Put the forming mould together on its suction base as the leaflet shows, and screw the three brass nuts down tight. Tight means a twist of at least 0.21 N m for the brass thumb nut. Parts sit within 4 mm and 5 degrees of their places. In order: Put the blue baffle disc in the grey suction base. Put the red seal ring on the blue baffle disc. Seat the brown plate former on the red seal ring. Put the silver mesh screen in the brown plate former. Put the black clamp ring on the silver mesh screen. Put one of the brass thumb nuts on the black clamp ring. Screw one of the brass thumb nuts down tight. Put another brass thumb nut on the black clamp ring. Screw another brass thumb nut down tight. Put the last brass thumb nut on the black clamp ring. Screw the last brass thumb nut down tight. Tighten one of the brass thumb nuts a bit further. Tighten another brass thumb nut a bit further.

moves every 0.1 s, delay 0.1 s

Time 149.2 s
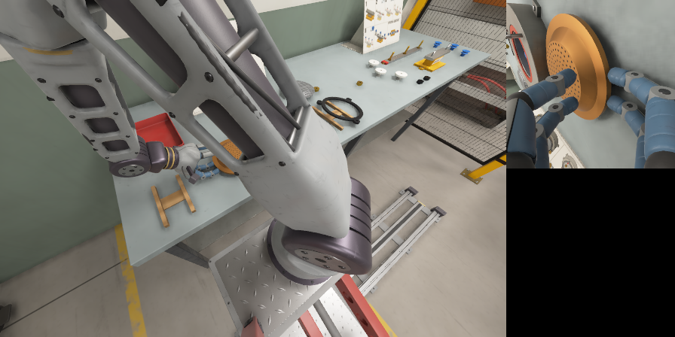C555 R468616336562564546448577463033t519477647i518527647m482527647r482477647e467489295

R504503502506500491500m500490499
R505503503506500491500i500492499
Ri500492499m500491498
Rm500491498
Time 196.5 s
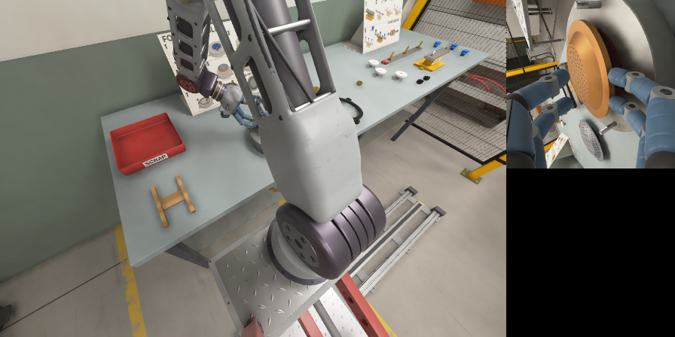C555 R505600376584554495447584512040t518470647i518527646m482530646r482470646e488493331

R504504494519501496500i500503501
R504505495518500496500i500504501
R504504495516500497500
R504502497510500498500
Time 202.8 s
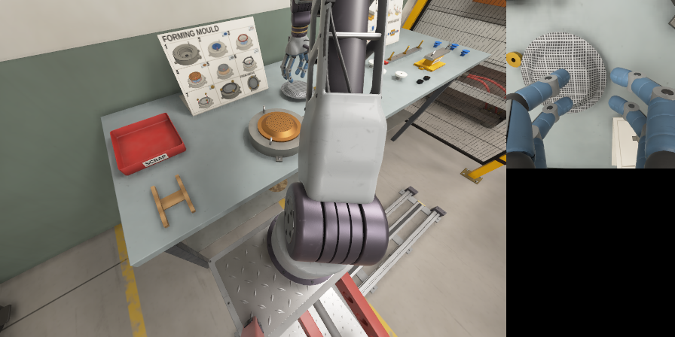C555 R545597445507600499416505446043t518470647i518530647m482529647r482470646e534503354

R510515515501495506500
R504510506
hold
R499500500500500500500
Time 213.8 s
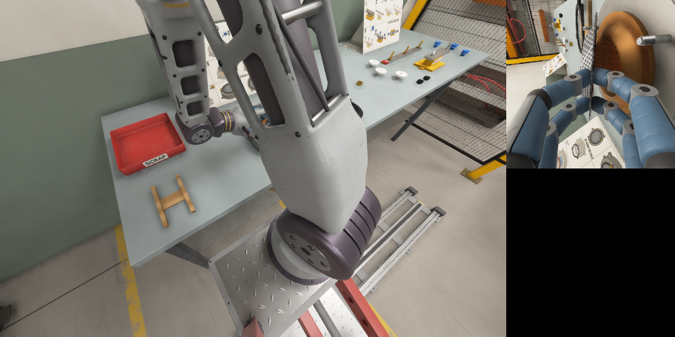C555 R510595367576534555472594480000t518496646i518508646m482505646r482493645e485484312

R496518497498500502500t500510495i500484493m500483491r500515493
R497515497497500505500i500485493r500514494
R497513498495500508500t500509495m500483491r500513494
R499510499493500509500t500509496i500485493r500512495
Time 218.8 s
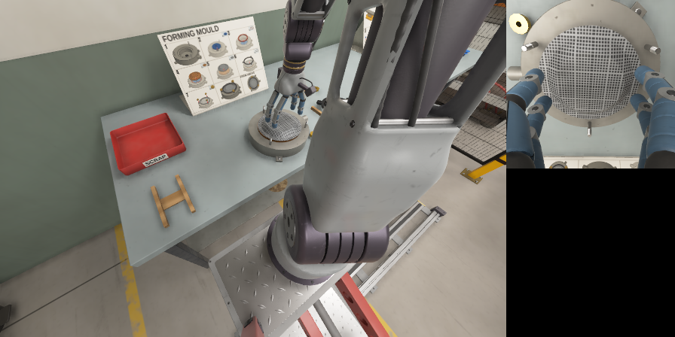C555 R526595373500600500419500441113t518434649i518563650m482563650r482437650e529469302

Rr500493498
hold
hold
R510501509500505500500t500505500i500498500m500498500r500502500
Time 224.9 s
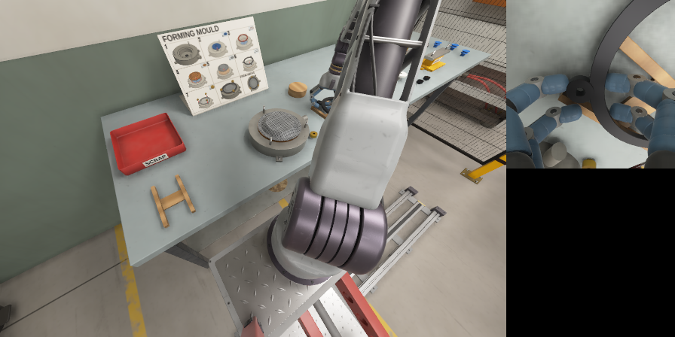C555 R576621421491599493595507470033t518472631i518521631m482529631r482483630e557505351

Rr500505500
Rr500505500
Rr500505500
Rr500505500
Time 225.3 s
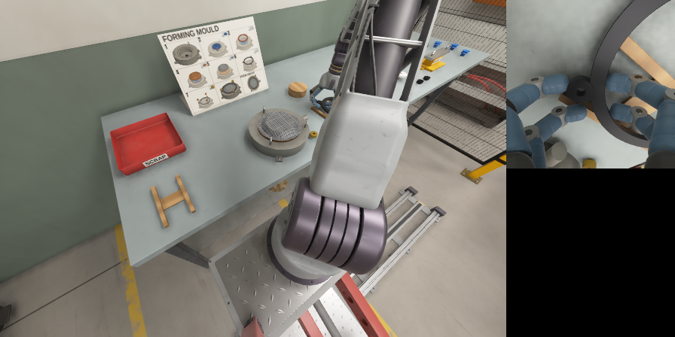C555 R576621421491599493595507470034t518472631i518522631m482529631r482489631e557505351

Rr500505500
Rr500505500
Rt500508498i500493497m500492497r500506496
Rt500512496i500488494m500487495r500509493
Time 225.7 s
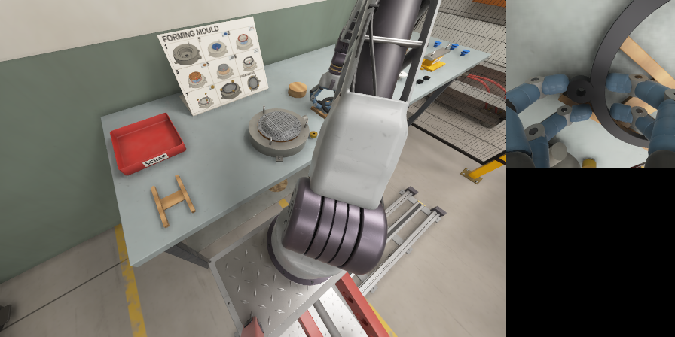C555 R576621421491599493595507470033t518472631i518522631m482529631r482494631e557505351

Rt500512496i500487494m500486495r500509493
R500499500t500512495i500486493m500487494r500508494
R500495500t500513494i500484492m500485493r500509493
R500489500t500514493i500482490m500483492r500511492
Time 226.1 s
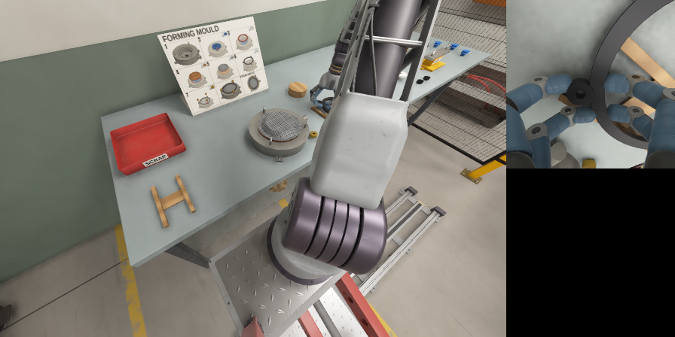C555 R576621421491599493595507470027t518475630i518519629m482525629r482498627e557505351

R500483500t500513494i500483491m500484493r500510493
R500480500500499500500t500512495i500484492m500485494r500508495
R500480499501494500500i500483491m500484493
R500483499501489500500t500513494i500480488m500481491r500510494
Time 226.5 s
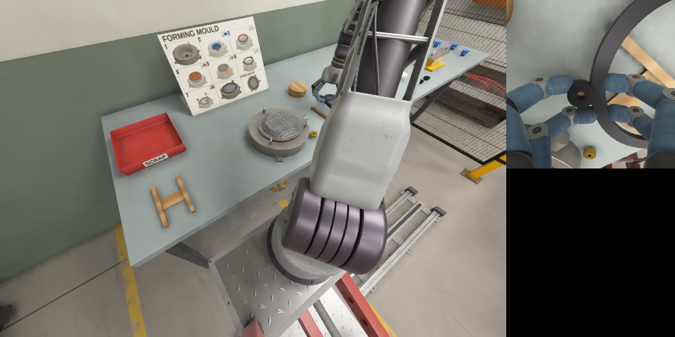C555 R576614421490599493596507472027t518477629i518520631m482525629r482499626e556503349

R499486498501485500500t500515494i500477486m500479490r500511493
R498487497502482500500t500516493i500477485m500478489r500512492
R497488496502481500500
R497489496502481500500
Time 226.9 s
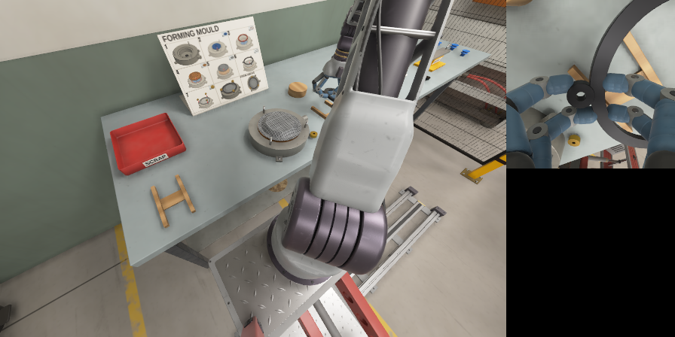C555 R576608420491599494600509495026t519477629i518519630m482524629r482499626e555499346

R497489496502481500500
R496490495502481501500
R495491494502481501500
R495491493502481500500r500512494
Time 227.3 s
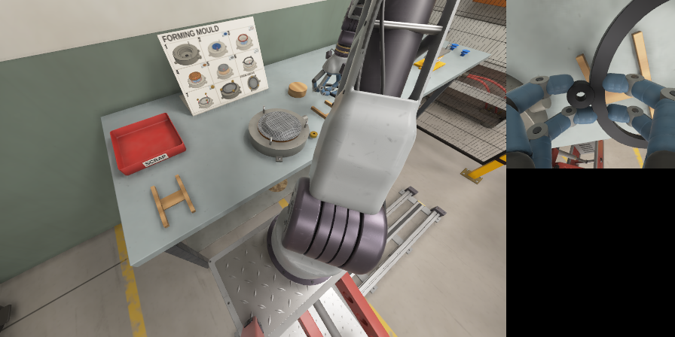C555 R574604418491599494596510524025t519477629i518519630m482524629r482499626e554496343

R495492492502482500500
R494494492502482500500
R494494492502481500500
R494495491502481500500
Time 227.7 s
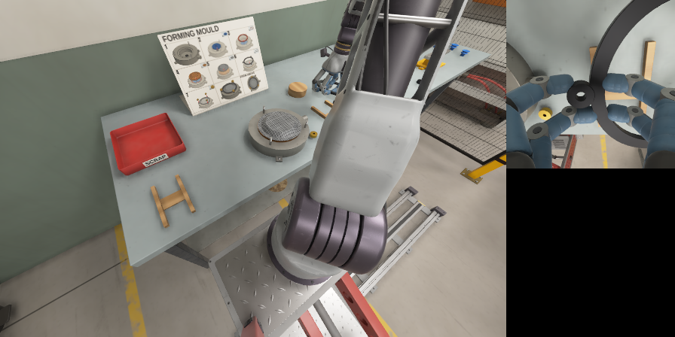C555 R572601414492600494586510551025t519477630i518519630m482524629r482499626e552492339

R494495491502481500500
R493496491502481500500
R493496491502482500500
R493497490502482501500t500516492i500477484r500511494
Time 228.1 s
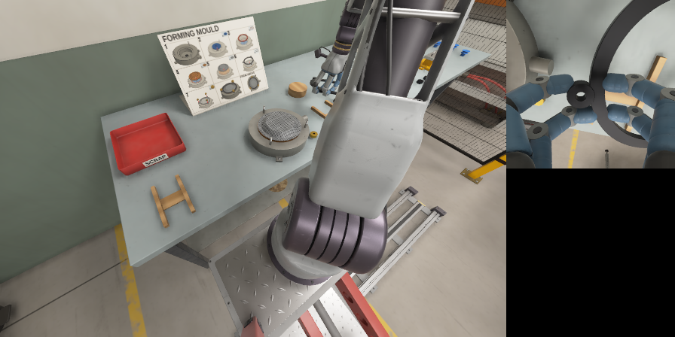C555 R569599410493600495567509573025t519477630i518519630m482524629r482499626e550489336

R493498491502481501500
R493498491503481500500
R493498490503481500500
R494499490502481500500
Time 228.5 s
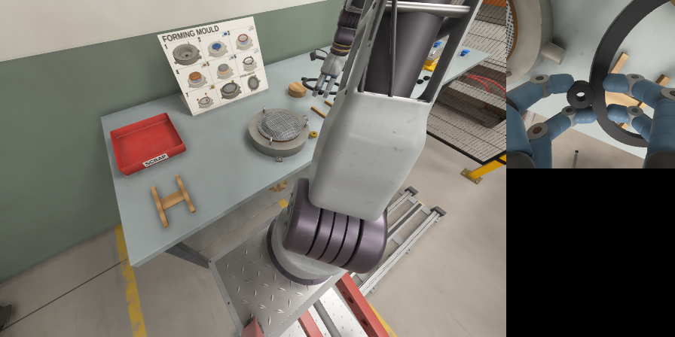C555 R566598406493600496544507590025t519477629i518519630m482524629r482499626e548485332

R494499490502481500500
R493499491502482500500
R493498491502482501500
R493499491502481501500
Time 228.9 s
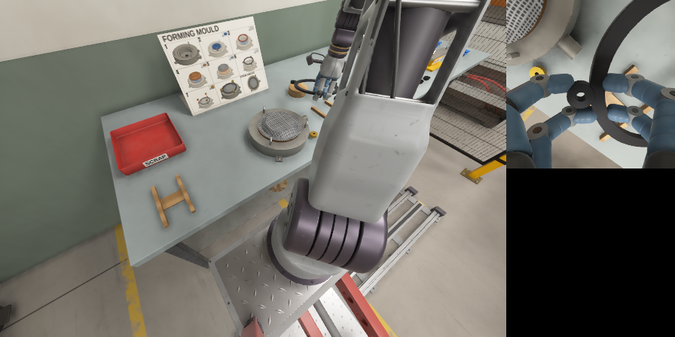C555 R563598402493600496517505598025t519477629i518519630m482524629r482499626e546483329

R493499490502481500500
R493499490503481500500
R493499491503481500500
R493499491502482501500t499515493i500477483r500511495
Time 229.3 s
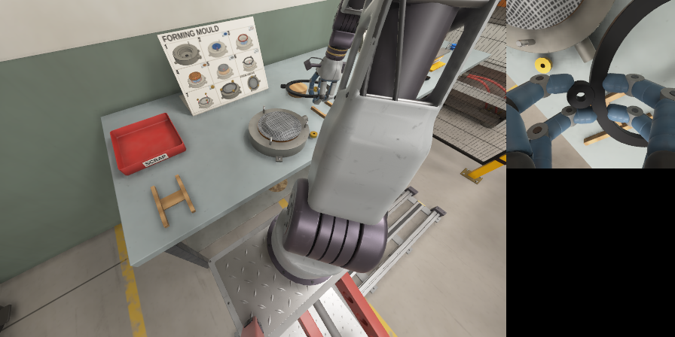C555 R560598398493600497487502599025t519477629i518519630m482524629r482499626e544480325

R493499491502482501500
R493499490502481500500
R493499490502481500500
R494499490502481500500
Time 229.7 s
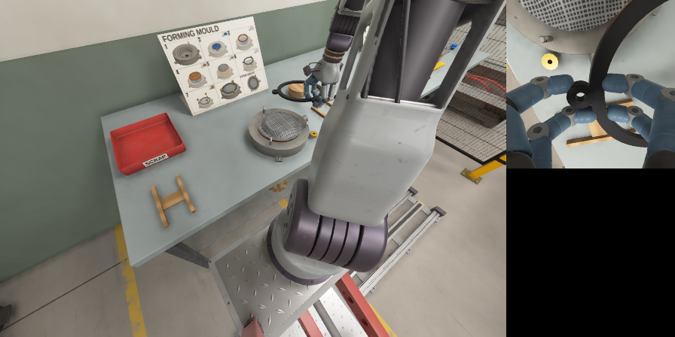C555 R557598393494600497460500592025t519477630i518518630m482524629r482499627e543478322

R493499491502481501500
R493500491502481501500
R493500490502481500500
R493500490502482500500
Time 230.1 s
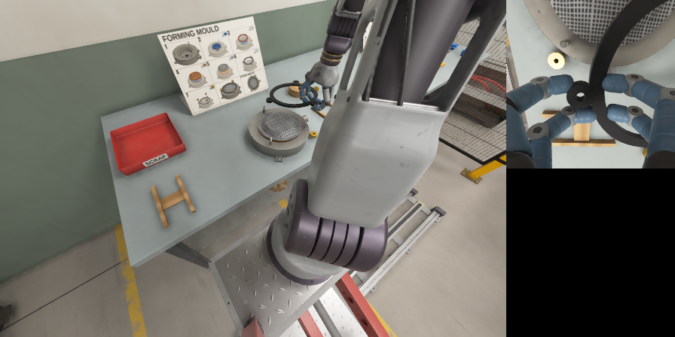C555 R554598389494600498435497576025t518477630i518518630m482524629r482499627e541476318

R493500490502482501500
R493500491502481501500
R493501491501481500500
R493502491501481500500
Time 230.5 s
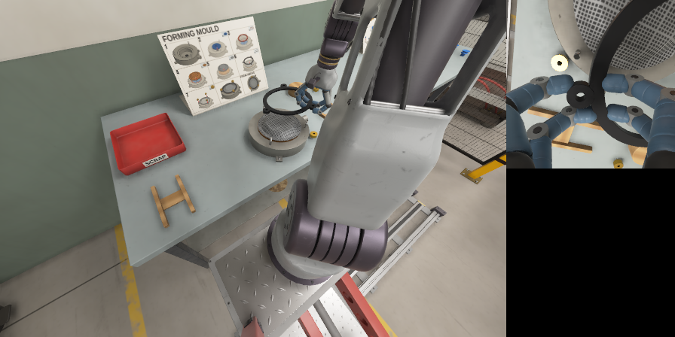C555 R551598385494600499416496555025t518477630i518518630m482524629r482499627e539474315

R493502490502481501500
R494502491502481501500
R494504491502482500500
R494505492501482500500m501479489r501510495
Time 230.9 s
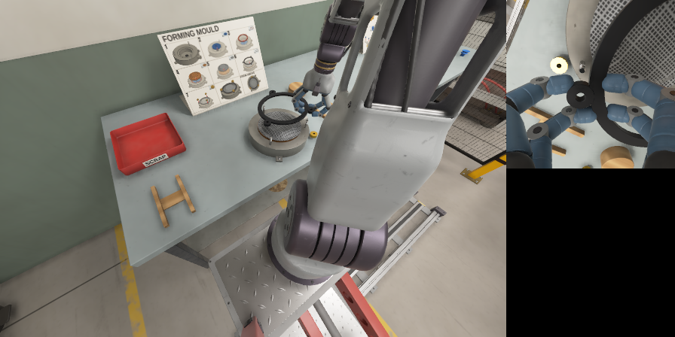C555 R548600381495600500404495529025t518477630i518518630m482524629r482499627e538473312

R495507494501481500500
R497508496501483501500
R499505497501490501500
hold
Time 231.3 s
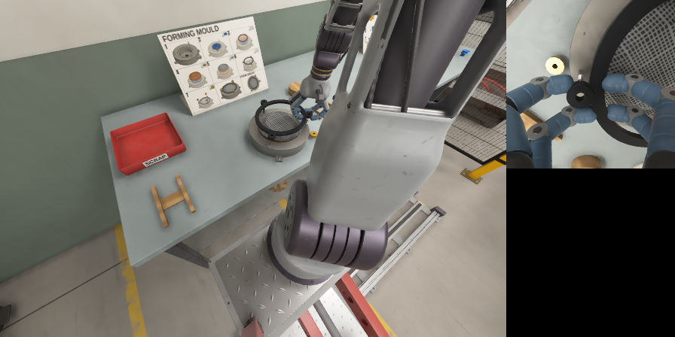C555 R546603378495600500400495503025t518477630i518518629m482524629r482499627e537473312

hold
R500502499497501506500
R500505498495502511500
R501505499496502508500
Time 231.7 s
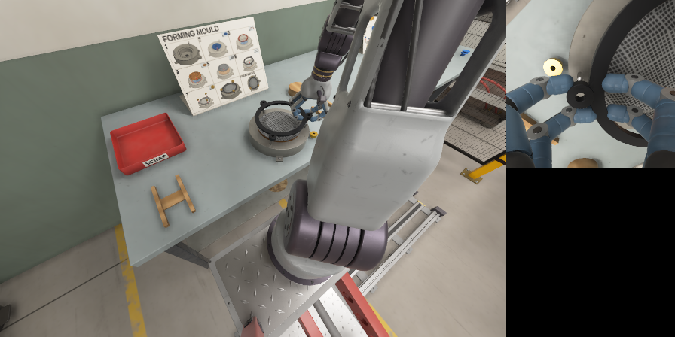C555 R546604378490599497401490503025t518477630i518518629m482524629r482499627e538474313

R500504500
R500503501500500501500
R500502500
R500501500
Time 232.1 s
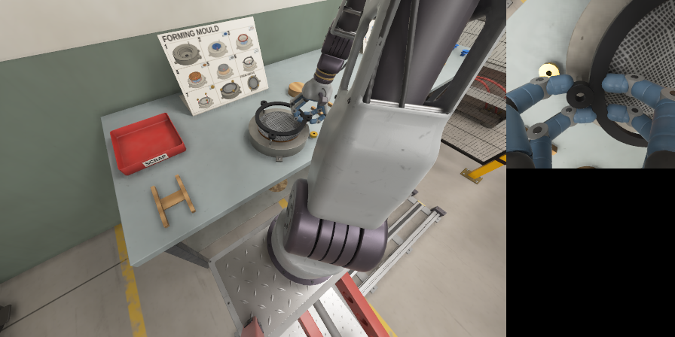C555 R546606378485599495401486505025t518477630i518518629m482524629r482499627e540475316

R500501500
R500501500
R500502500
hold
